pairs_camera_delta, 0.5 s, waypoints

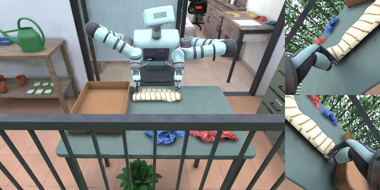R -30 -38 1093, 2 86 52, -4 52 -85, 0, tips 11 40 102, 19 44 105, 2 46 105. L 203 -38 1083, 2 85 52, 4 -52 85, 0, tips 12 -37 102, 14 -48 104, 4 -45 103. Base. Camera 1468, -2 -81 -59

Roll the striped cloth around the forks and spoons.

R: position x=-1 y=+14 z=+13 rotation rx=+4.6 ry=+0.1 rz=-0.3 thumb thumb_x=+5 thumb_y=+21 thumb_z=-12 index index_x=-3 index_y=-15 index_z=-8 middle middle_x=+2 middle_y=-9 middle_z=-5 | L: position x=+1 y=+13 z=+13 rotation rx=+4.8 ry=+0.1 rz=-0.3 thumb thumb_x=+4 thumb_y=-20 thumb_z=-11 index index_x=+2 index_y=+16 index_z=-7 middle middle_x=+0 middle_y=+4 middle_z=-2
